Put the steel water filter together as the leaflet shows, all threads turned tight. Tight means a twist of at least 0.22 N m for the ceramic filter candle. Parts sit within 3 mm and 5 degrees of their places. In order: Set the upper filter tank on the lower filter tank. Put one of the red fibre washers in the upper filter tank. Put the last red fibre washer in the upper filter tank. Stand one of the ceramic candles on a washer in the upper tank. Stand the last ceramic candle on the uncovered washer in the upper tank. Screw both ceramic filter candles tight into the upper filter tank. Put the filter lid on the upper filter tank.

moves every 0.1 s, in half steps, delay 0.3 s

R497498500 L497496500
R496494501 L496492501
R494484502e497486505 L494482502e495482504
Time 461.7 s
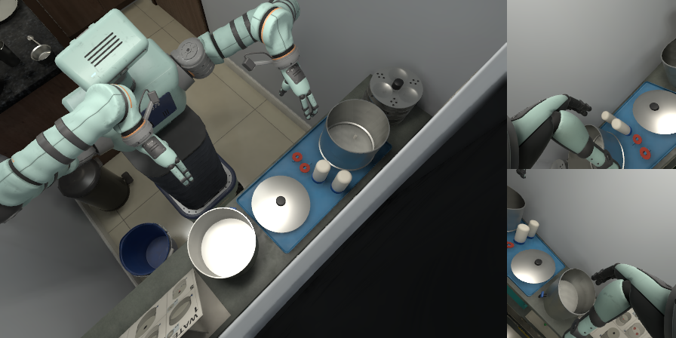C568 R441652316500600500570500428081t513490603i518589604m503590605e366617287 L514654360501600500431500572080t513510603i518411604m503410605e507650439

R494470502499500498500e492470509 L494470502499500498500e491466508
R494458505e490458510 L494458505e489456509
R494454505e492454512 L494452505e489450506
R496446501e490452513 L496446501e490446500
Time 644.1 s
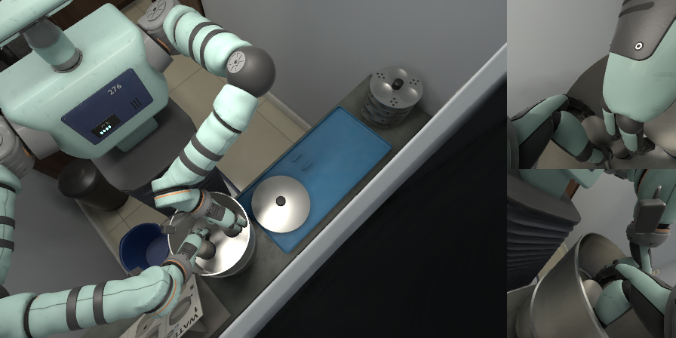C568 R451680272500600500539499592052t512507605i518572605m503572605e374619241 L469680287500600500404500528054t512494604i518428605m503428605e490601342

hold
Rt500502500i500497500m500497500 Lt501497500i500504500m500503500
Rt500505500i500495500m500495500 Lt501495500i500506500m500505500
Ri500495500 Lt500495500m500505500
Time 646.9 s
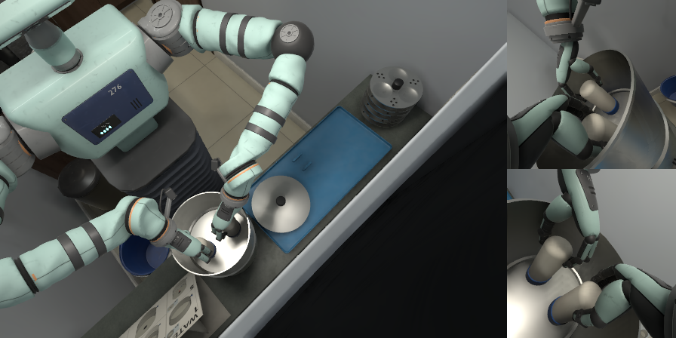C568 R451680272500600501577500436040t514513605i518566605m503565605e380601246 L468680288501600501555499583040t514488604i519435605m503435605e510614370

R499498499499552501500 L499498501499554501500
R497498500499518499500
hold
hold
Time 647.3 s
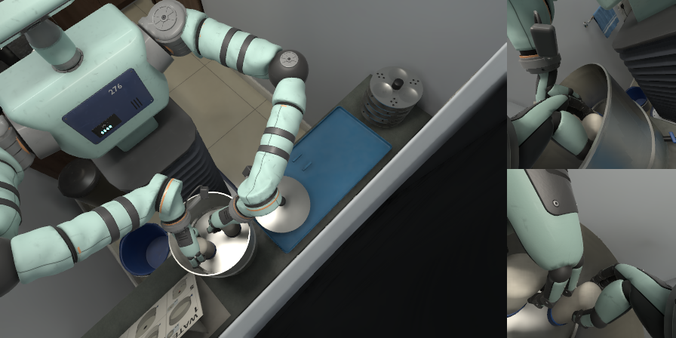C568 R452680272500600500522500402040t514512605i518565605m503565605e397595256 L468680288500600500595500532040t512488604i519435605m503435605e508626364

R497498500501496501500t500516497i500491498m500495499 L499498501501498499500t500486498i499511498m501507499
R497498500501494501500t500505500i500497500m500499500 L500498500501496499500t500496500i500503500m500502500
R497498500500492500500t500499500i500501500m500501500 L500498500500494500500t500501500i500499500m500499500
R497496500500484500500t500499500i500502500m500502500 L499498501500486500500t500501500i500499500m500499500
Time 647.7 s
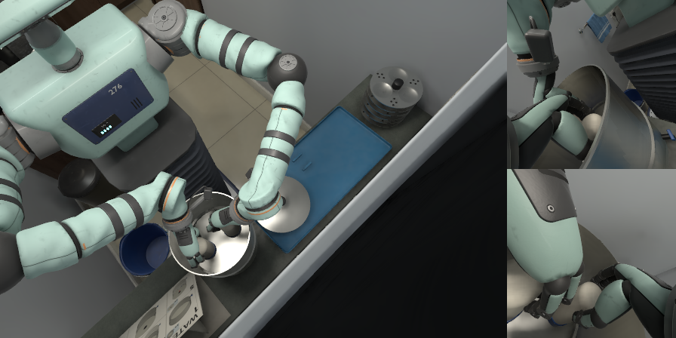C568 R451680272500600500519500402040t513512605i518565605m503565605e399594258 L468680288500600500596500529040t512488604i519435605m503435605e508627362

R499498501500454500500t499499500i500502500m500502500 L500498500500454500500t500502500i500498500m500498500
R499498501501424499500t499498500i500502500m500503500 L499498499500422500500t500502500i500498500m500498500e518462539
R496496501501408499500t499495500i500505500m500505500 L497498500500408500500t501505500i499495500m500495500
R496496501501406499500t499496500e417530453 L497496500499406499500t501504500i499495500
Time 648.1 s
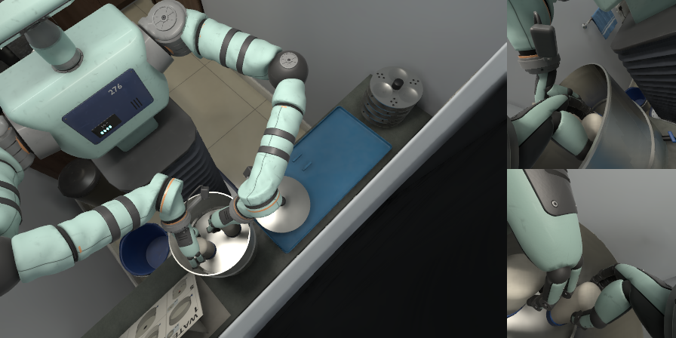C568 R451680272500600500530500404044t515510605i518567605m503566605e397595257 L469680288500600500592500539044t512490604i519433605m504433606e508627364

R496498501500408497500t499498500 L497496500499410499500e494436500
R496498501500410497500 L496496501500414500500t500501500i499499500m500499500
R499498501500410500500 L499498501500412500500
R500498503500408500500 L500496500499408501500i500501500
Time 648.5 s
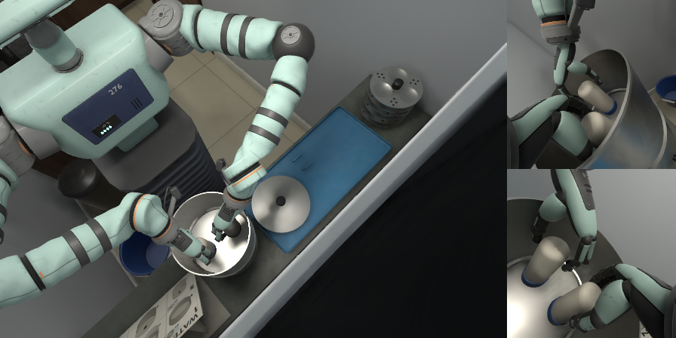C568 R451680272499600500582501443053t513506605i518572605m503571605e382601246 L469680288501600500547499588053t512493605i518428605m504428606e511614370

R500496503501418499500e495460511 L501494499497418500500i500501500
R500494503501434499500 L501496499499434499500
R501494501500446497500e507492504 L500498503500444497500
R503494500500444497500e484556479 L500496503501442499500
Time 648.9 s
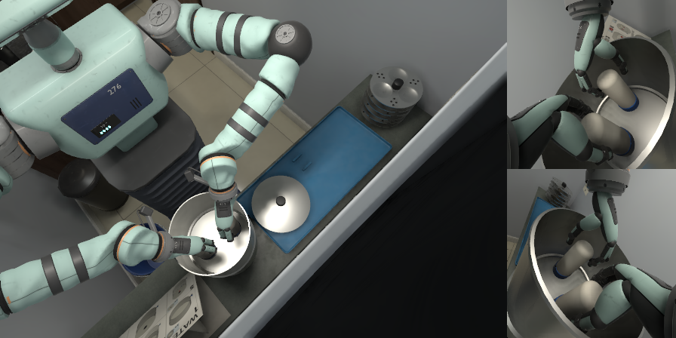C568 R451681272499600500600501506053t513506605i518572605m503571605e371601243 L468680288499600501483499599054t512494605i518427605m504428606e509610367

R497498500500426500500 L497496500500428500500
R493498502501412501500 L496498499500412500500
R494496503501406499500 L499496499501406499500
R499496504501416499500 L499496501500416497500
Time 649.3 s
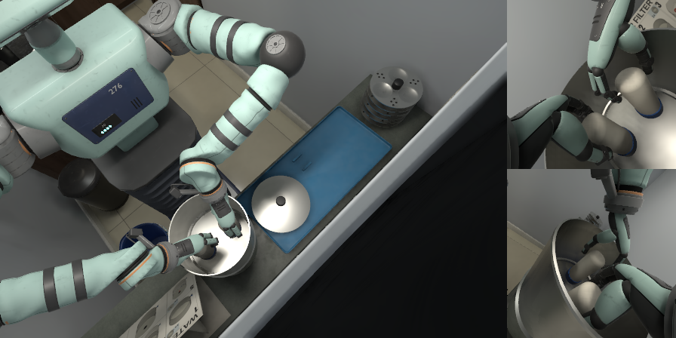C568 R452681272500600499587501550053t513506605i518572605m503571605e370600243 L469680288499600500441499580054t512494604i518428605m504428606e504608358

R500496506501452499500 L499496504499452499500
hold
R500498506499498501500
hold
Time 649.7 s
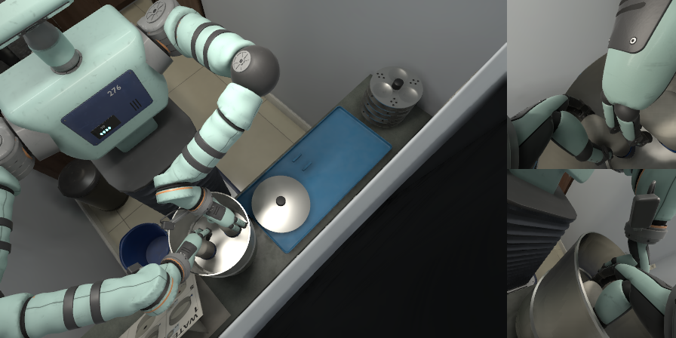C568 R451680272501600500541500591053t513506605i518572605m503571605e373618241 L468680287500600500405500531054t512494604i518428605m504428606e492602344

hold
R499498501
hold
hold
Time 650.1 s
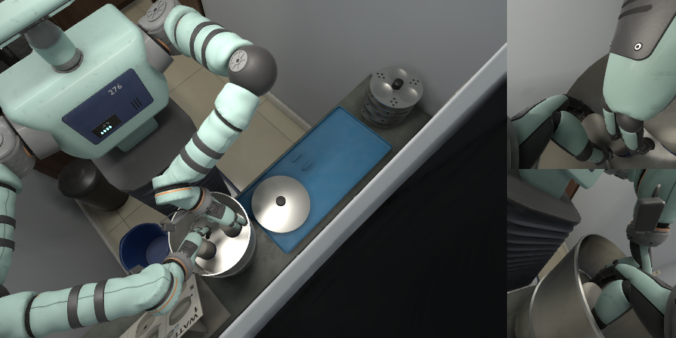C568 R451680272500600500539500592053t513506605i518572605m503571605e375619241 L469680288500600500404500529054t512494604i518428605m504428606e490601343

R499498501
hold
hold
R500496506 L500496503
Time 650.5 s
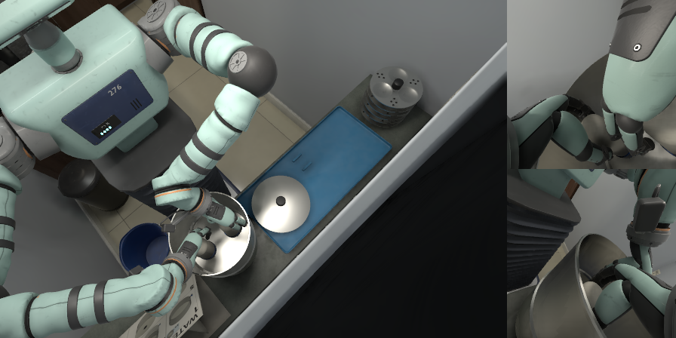C568 R451680272500600500539500592053t513506605i518572605m503571605e375618241 L469680287500600500404500529054t512494604i518428605m504428606e490601343

R500494506 L503496503
hold
L500498503
R499498504
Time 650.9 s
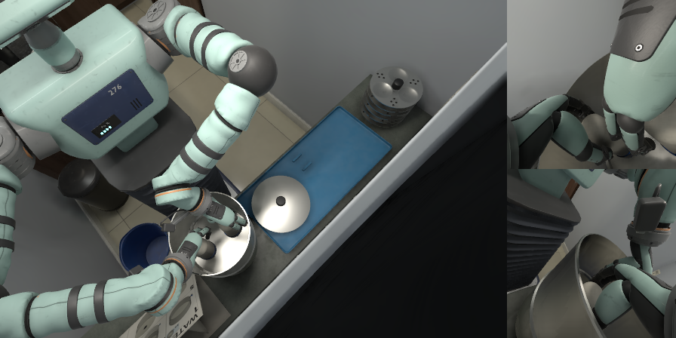C568 R451680272500600500539500592053t513506605i518572605m503571605e375619241 L469680288500600500404500529054t512494604i518428605m504428606e490601343

hold
Rt500502500i500497500m501497500 Lt500497500i500503500m500503500
Rt500504500i500495500m501495500 Lt500495500i500505500m500505500
Rm500495500 Lm500505500
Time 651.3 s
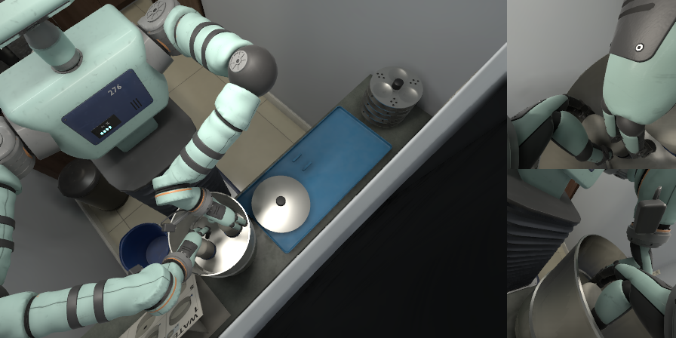C568 R451680272500600500539500592053t513506605i518572605m503571605e375618241 L469680288500600500404500529054t512494604i518428605m504428606e490601343

Rt500504500i500495500m500495500 Lt500495500i500505500m500506500
Rt500504500i500495500m499500500 Lt500501500i500505500m500506500
Ri500495500m500501500 Lt500501500i500505500m500506500
Rt500502500i500498500m500499500 Li500502500m500501500
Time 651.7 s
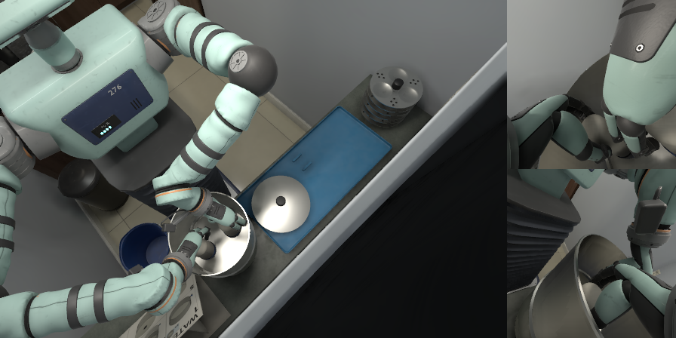C568 R451680272500600500539500592046t513509605i518568605m504567605e375618241 L469680288500600500404500529046t513491605i518432605m504432606e490601343

Rt500510499i499493499m500495499 Lt500491499i500504499m500502499
Rt501518497i499488498m500493499 Lt501482498i500508498m500504498
Rt501520496i499487497m500493498 Lt501476497i499512498m500507498
R500496503500506500500t501521495i499485497m501491498 L499496501500506500500t501478497
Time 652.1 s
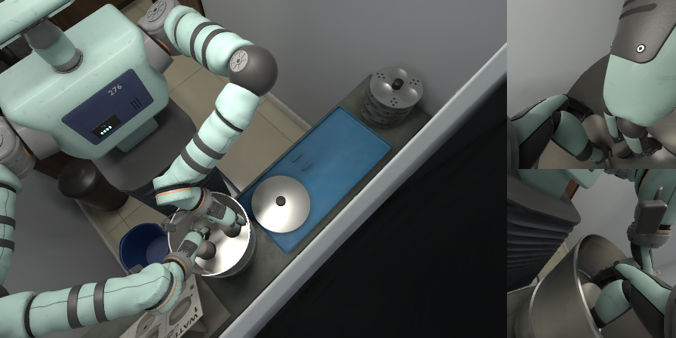C568 R451680273500600500539500592043t513510605i518566606m503567605e375618241 L469680288500600500404500529044t513493605i518436605m504436606e491601343

R500498503500540500500t501521496e479480496 L500498503500540500500t502478496i499514498m500508498
R501498501500578500500 L500498503500576500500i500514497m500509498
R501498501497592500500 L500498503500592500500
R501498501497592500500e499404518 L500500503500592500500t501479496e558536570
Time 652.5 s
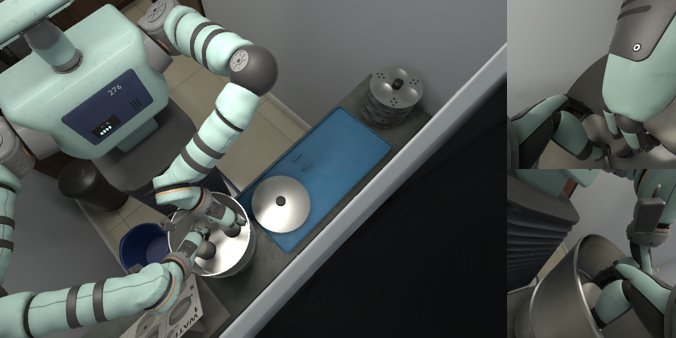C568 R451680273500600500545500590040t513512604i518565605m503565605e374618241 L469680287500600500406500535040t512489605i517436605m503436605e491601343

R500498500501578499500 L500500503500578500500
R497498500501560499500e520432525 L500498503500564500500
R497498503501552501500e501496501 L500498503500556500500t498479496
R499498501501560501500e484542482 L500500503500560500500
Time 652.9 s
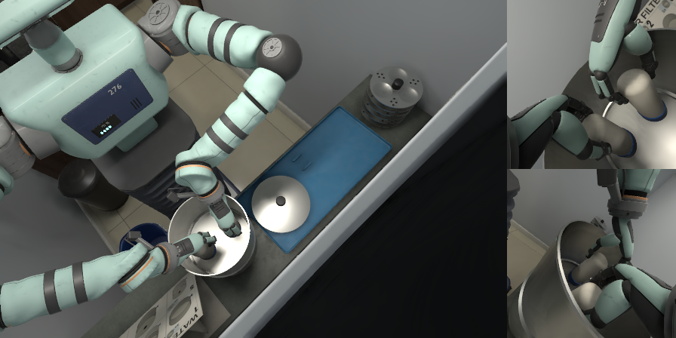C568 R451680273500600499590501543040t514512605i518565605m504565605e370604242 L469680288500600500446500584040t514489605i518436605m503437605e503609357

R499498499500578500500 L499500504501578501500
R499498499499590499500 L499500504501590501500
R500498500499590499500 L501500504500588503500
R500498500497588500500 L501498504499586501500e509538511
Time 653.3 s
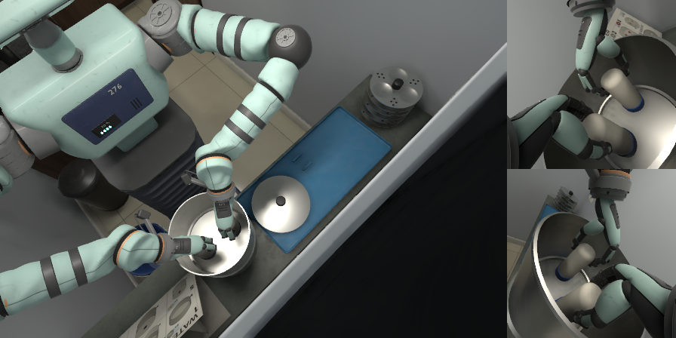C568 R451680273499600501600501499040t513513605i518565605m504566605e370600243 L468680288501600501491499600040t515489605i518436605m503437605e508611366

R497498500499592501500 L503500503499590501500
R497498500500594500500e584474545 L501500504501594501500
R497498500500596500500e587460559 L501498504501598501500t497480496i499516497m501509497
R497498500499590501500 L500498503499592501500
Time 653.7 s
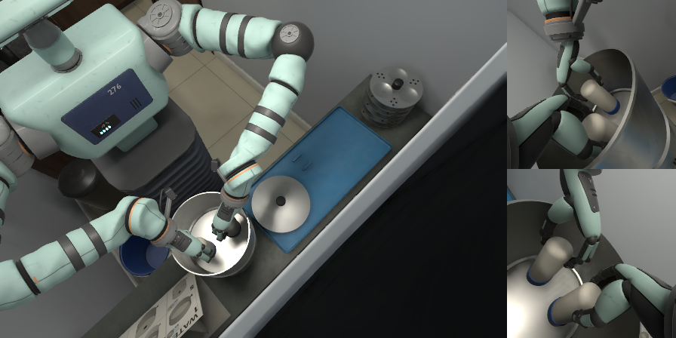C568 R451680272500600500578500437040t514513605i518565605m504565605e379603245 L468680288501600500554499584040t514488605i518435605m503436606e511614370

R497498500499556501500 L499498501499558501500
R497498500500520500500 L499498501
Rt499521495i500485497
Lt501482497m501511498
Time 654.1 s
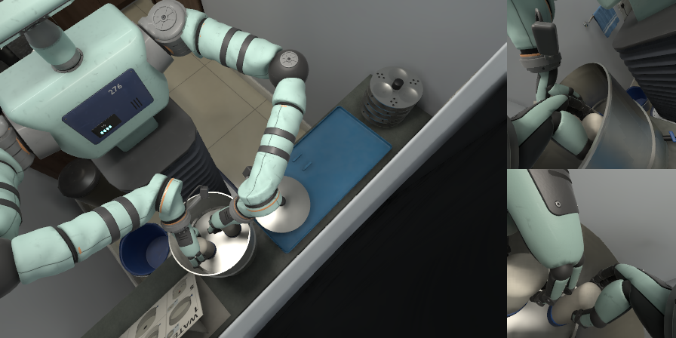C568 R452681272500600500522500402040t515512605i518565605m504565605e397595256 L469680288500600500595500532040t512487604i518435605m503435606e508626364

Rt499516497i499489498m500494499 Lt501486498i499512498m501508498
R497498503500496500500t499506500i499497500m500498500 L499498501500498500500t500495500i500504500m500503500
R497498503500494500500t500500501i499501500m500501500 L499498501500496500500t499500500i500499500m500499500
R496498501500492500500t500499500i500502500m500502500 L499498501501494499500t500501500i500498500m500498500
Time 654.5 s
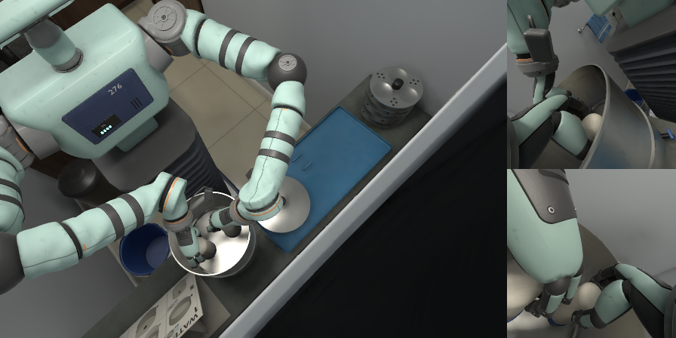C568 R452681272500600500518500402040t514512605i519564605m504565605e399595258 L469680288500600500596500529040t511488604i518435605m504435606e507627362

R496498501500486500500t500499500i500502500m500502500 L499498501501486499500t500501500i500498500m500498500
R499496501500464500500t499498500i500502500m500503500 L500498500500452500500t500502500i500498500m500498500
R499496501500442500500t499495500i500505500m500505500 L500498500500418500500t500505500i500495500m500495500
R497496503501434499500t498495500 L497496500501404499500t501504500i499495500m500494500
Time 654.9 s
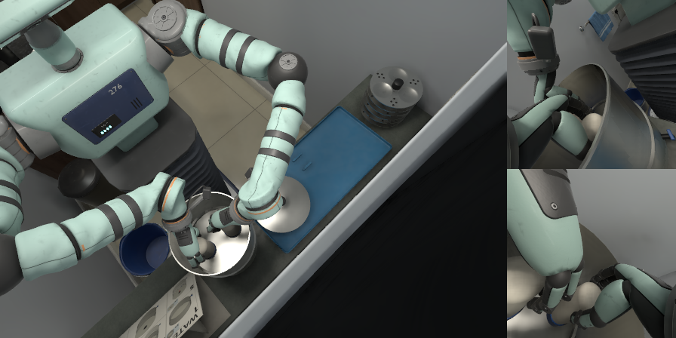C568 R451681272500600500522500403044t515510605i518567605m504566605e398595258 L469680288500600500595500532044t511489605i519433606m504433606e508627363

R497496503501434499500t499498500e439520460 L496496501500404500500m500496500
R497498500500436500500 L496496501499408499500i499499500m500499500
R497498500500438500500t499501500m500501500 L497496500500412500500t501500500i500501500
R497498500501438499500i499500500 L499496499499408501500
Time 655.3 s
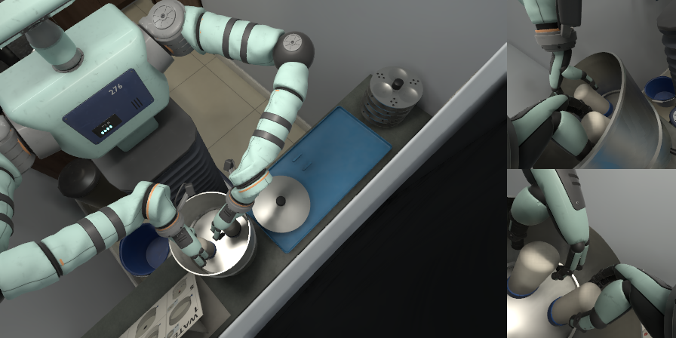C568 R452680273500600500560500420053t514506605i518571605m504571605e389598250 L469681288501600501560499580053t511493605i518428606m504428606e511619370

R499498501501434499500 L499496499497402500500
R499496501500430500500 L501496499499400499500
R497498503500430500500e469490495 L501496499499400499500
R499498501501450499500 L500496500500424497500
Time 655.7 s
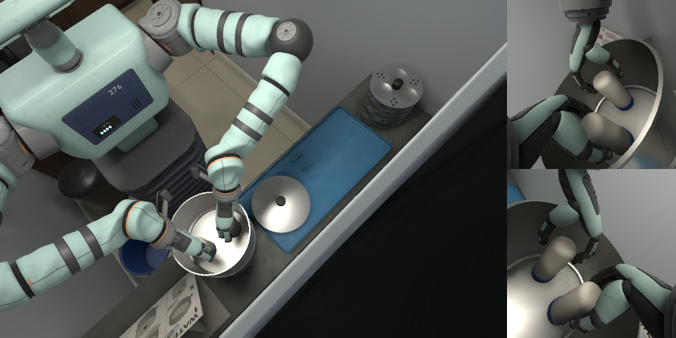C568 R451681272500600500590500457053t513506605i518572605m504572605e377602244 L469681288499600501495499600053t512493605i518428606m504427606e509610368

R500496500501478499500 L499496501500466497500
hold
hold
hold
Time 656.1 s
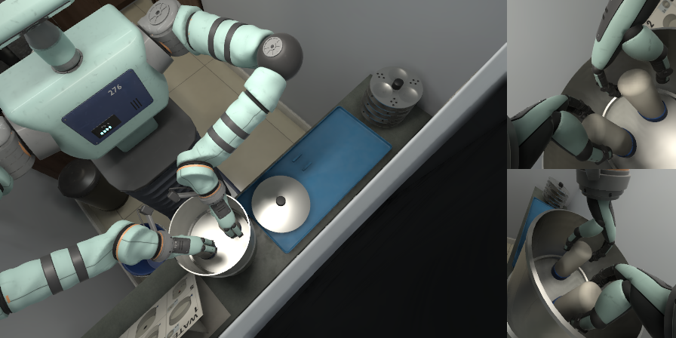C568 R451680272500600500600500498053t513506605i517572605m504572605e370601243 L469680287500600500439500579053t512493605i518428606m504427606e503608357

R499498504
hold
R499498504 L499498501
L500498503500498500500
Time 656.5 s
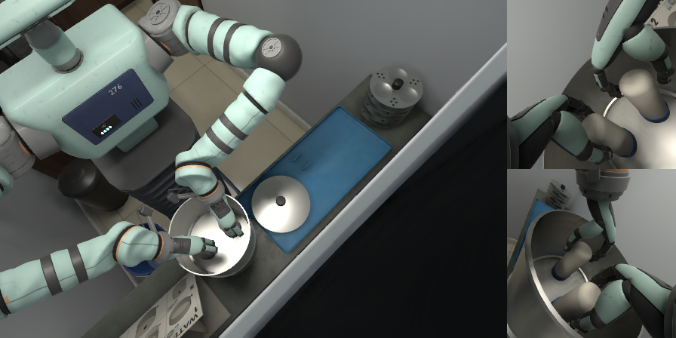C568 R451680272500600500600500499053t513506605i517572605m504572605e370601243 L469680288500600500438500579053t512493605i518428606m504427606e503608356

hold
hold
hold
R500498503
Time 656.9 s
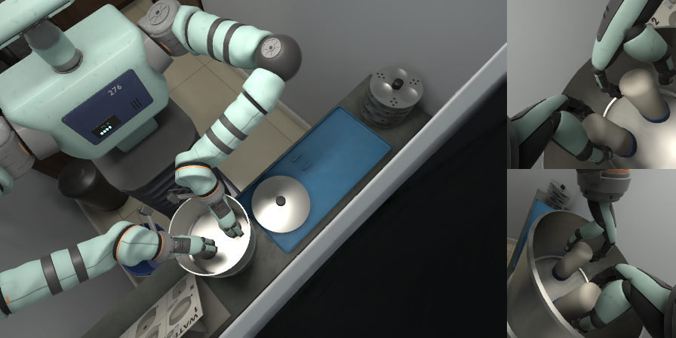C568 R451680273500600500600500499053t513506605i517572605m504572605e370601243 L469680288500600500438500578053t512493605i518428606m504427606e503608356

Rt500501500i500497500m500497500 Lt500497500i500502500m500504500
Rt500503500i500495500m500495500 Lt500495500i500504500m500505500
Rm500495500 Lm500506499
Ri500495500m500495500 Lt501500500i500504500m500506499
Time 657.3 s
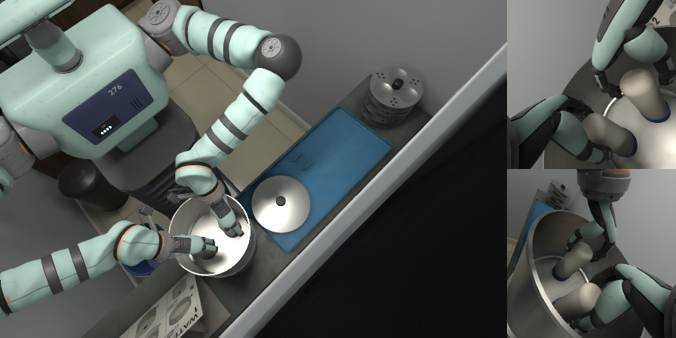C568 R452681273500600500600500499053t513506605i517572605m504572605e370601243 L469680288500600500438500578053t512493605i518428606m504427606e503608356

Rt500503500i500495500m500495500 Lt500501500i500505500m500506500
Ri500495500m500495500 Li500505500m500505500
Ri500501500m500501500 Li500505500m499500500
Rt500506499i500496499m500498499 Lt500494499i500504499m500502499
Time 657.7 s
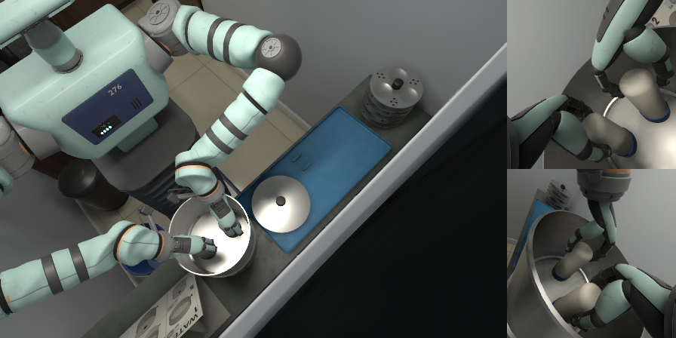C568 R452681273500600500600500499045t513509605i517567605m504566605e371601243 L469680288500600500438500578045t513491605i518432606m504434605e503608356

Rt501518497i500489498m500495498 Lt501482498i499510498m500505499
Rt502527494i500481496m500490498 Lt502472495i499516496m501509498
Rt502527494m500490498 L499498501500508500500t502471493i499518495m500510497
R500500503500504500500t501528493i499479495m500488497 L499500501500532500500t503470493i499521495m500511497
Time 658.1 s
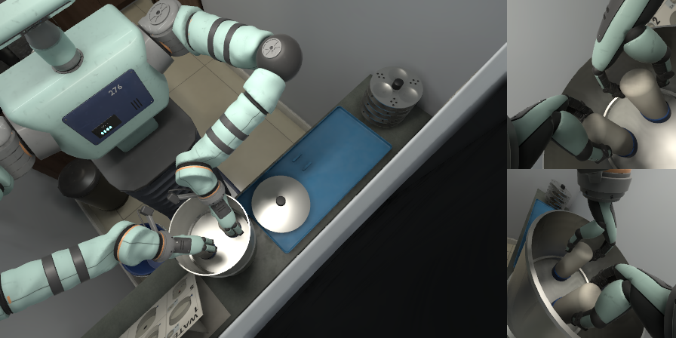C568 R452681273500600500600500499043t513510605i517566605m504565605e371601243 L469681288500600500438500578042t512491604i518436605m503436605e503608356

R499504501500506500500t501524495i499482496m500489498 L499504501500556500500
R499504501500508500500t501520496i499486497m501491498 L500504503500562500500m501511497
R499504501500508500500t502523495i499484497m501490498 L500504503500558500500
R497504500500506500500t502527494i499482496 L499504501500556500500e515506531
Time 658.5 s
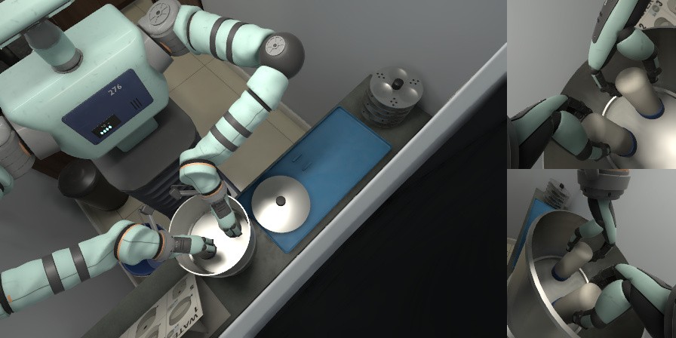C568 R452681273500600500600500497040t513511605i518564605m503564605e371601243 L469681288500600500451500587039t512489604i517436605m503438605e504609358

R497504500500506500500t503530493i499481495m500489497 L497504503501556501500
R497504500500508500500 L499504504501556501500
R497504500500506500500 L499504504499550501500
L499504504499530501500t501472493
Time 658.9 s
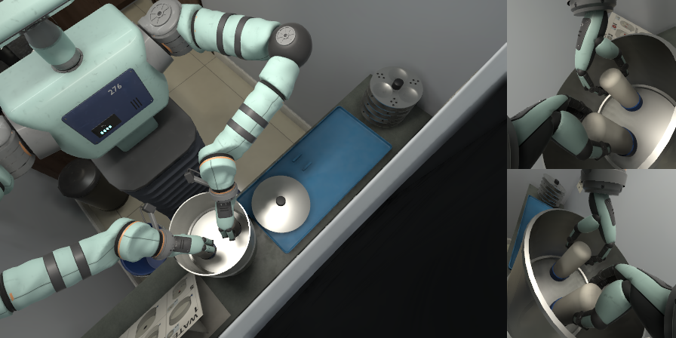C568 R452681273501600500600499492040t512511604i518564605m504564605e371602242 L469681288501600500493500600039t513489605i517436605m503438605e509611367

hold
hold
L499504504501502499500
L499504504501516499500e499494499
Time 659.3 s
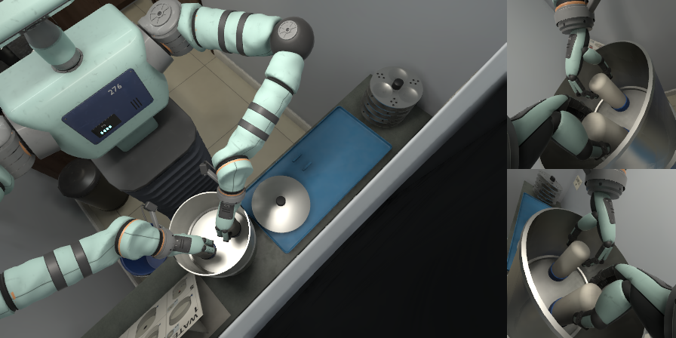C568 R452681273501600500599499489040t512511605i518563605m503564605e371603242 L469681288500600499522501598039t513488604i517436605m503437605e510611370

L499504504501530501500
L500504506501534501500
L500504506500534500500
L499504504500522500500
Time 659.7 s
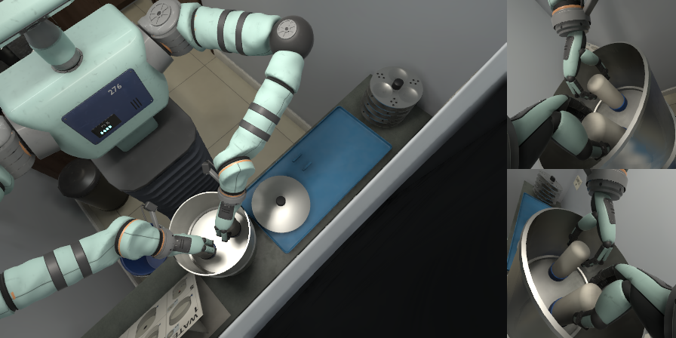C568 R452681273501600500599499489040t512511605i518563605m503564605e371603242 L469681288500600500530500595039t513488604i517435605m503437605e510610369

hold
Rt504530492m501489497 Lt500472493
hold
L500504506501502499500
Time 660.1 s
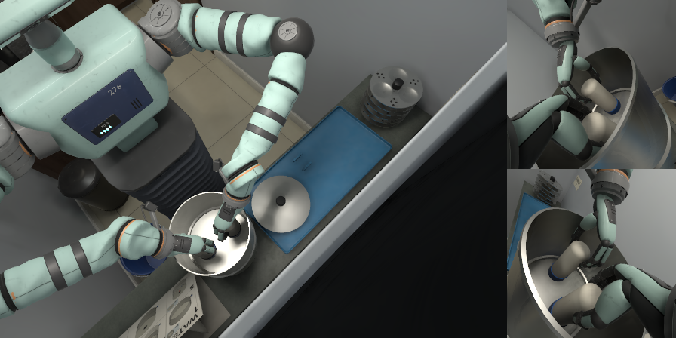C568 R452681273501600500599499489040t512511605i518563605m503564605e371603242 L469681288500600500548501588039t513488604i517435605m503437605e510611370

L500504506501516499500
L500504506501530499500
L500504506501536501500
L500504506501536501500
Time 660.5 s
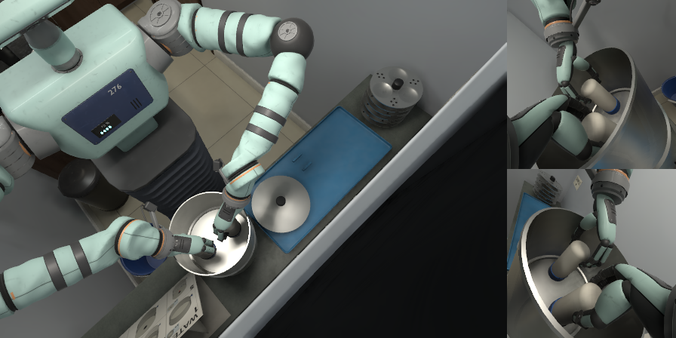C568 R452681273501600500599499489040t514512604i518564605m504564605e371603242 L469681288500600500549500587039t512488604i517435605m503437605e510611370

L500504506500522500500
L500504506500508500500
hold
hold
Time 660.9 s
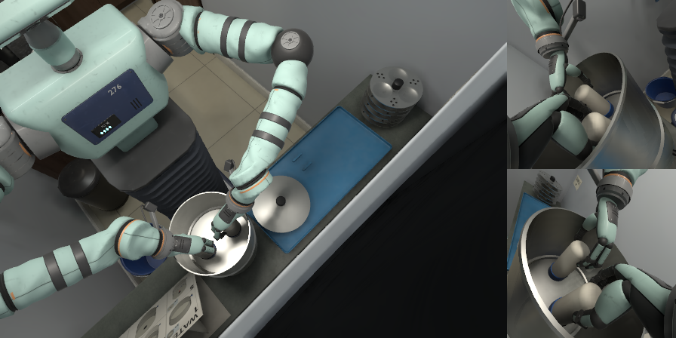C568 R452681273501600500599499489040t514512604i518564605m504564605e371603242 L469681288500600500569500573039t513488604i517435605m503437605e510617369

L500504506501518499500e497510492
L500504506501530499500
L500504506501522501500
L500504506501510501500t497472493
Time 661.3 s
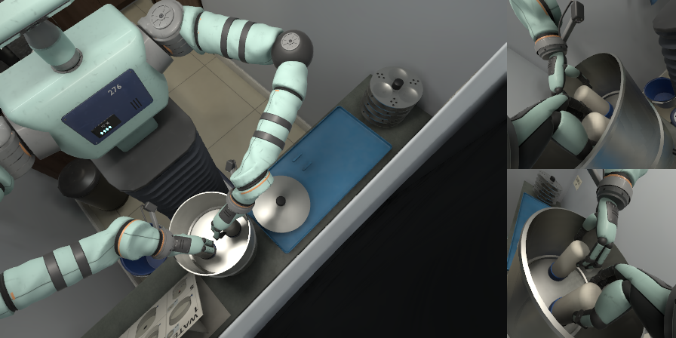C568 R452681273501600500599499489040t514512604i518564605m504564605e371603242 L469681288500600499571500571039t513488604i517435605m502437605e511618369

hold
Rt502529493i498480495
L500504506501504499500
L499504507500518500500
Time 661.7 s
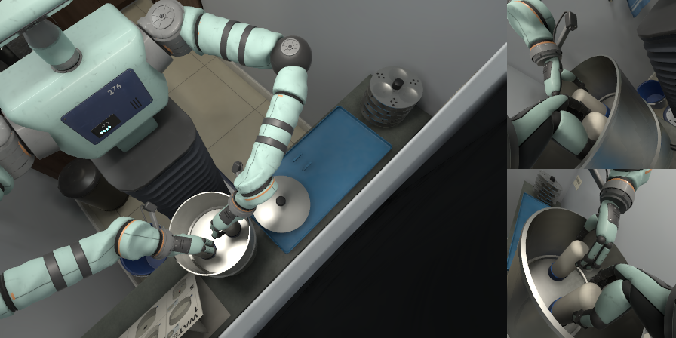C568 R452681273501600500599499489040t514512604i518564605m504564605e371603242 L469681287500600500579500561039t515488604i516435605m502437605e510620368

L499504507500530500500t495472493
L500504506500522500500
hold
hold
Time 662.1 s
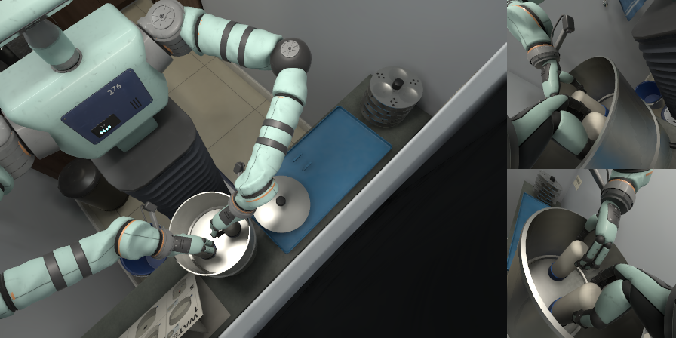C568 R452681273501600500599499489040t514511604i517564605m504564605e371603242 L469681288500600499583501555039t515488604i516435605m502437605e510621367

R499504501500524500500 L500504506503496500500t494472492i502522494
R499504501501544501500t501529493 L500504506503488500500
R499504501500550500500 L500504506500484500500
R499504501499552501500 L502504507500482500500
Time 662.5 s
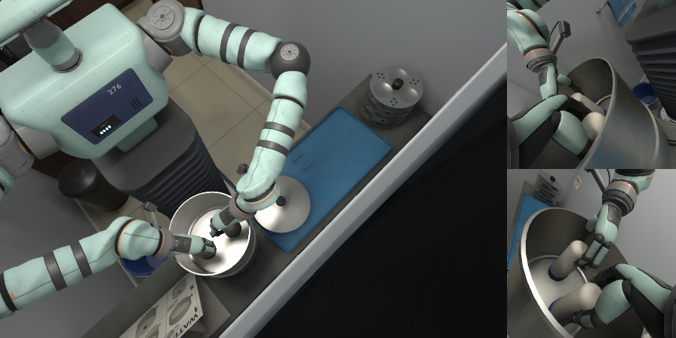C568 R452681273501600500599499487040t514511604i517564605m504564605e371603242 L469681287500600499586501551039t515488604i516435605m502437605e509623366

R499504501499552501500e543496513 L502504507501482499500
R499504501500548500500 L500504506501484499500
R497504500500530500500
R497502500500512500500 L501502504500498500500
